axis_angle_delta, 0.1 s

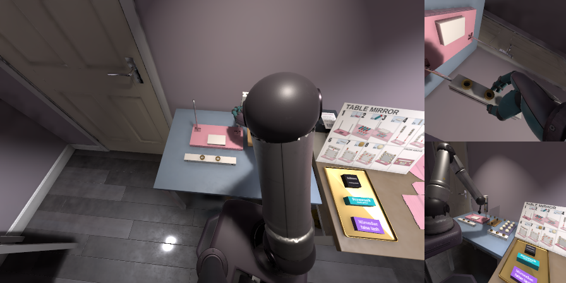R 518 226 225, 93 27 -25, -27 96 1, 30, tips 15 23 124, 24 68 125, 7 68 125, -10 43 56, -22 42 51. Base. Camera 6 180 745, 49 19 -85, 36 -93 0

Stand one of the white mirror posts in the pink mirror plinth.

position: 0.1 0.0 -5.2; rotation: -0.68 -0.66 -0.33 0.1; gripper: 1.5; thumb: 0.3 3.5 -1.3; index: -0.3 -1.8 -0.6; middle: -0.2 -1.7 -0.7; ring: 0.0 -0.1 0.0; little: 0.0 0.0 0.0
